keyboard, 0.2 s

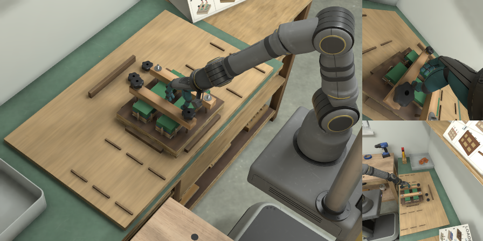R 66 1181 1025, 0 100 0, -79 0 61, 36, tips 19 22 103, 18 70 105, 4 71 105. Base. Camera 1326, 5 78 63, 100 -6 0

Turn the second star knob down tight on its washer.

> d6 r1 s13 q2 z13 thumb -6 -3 0
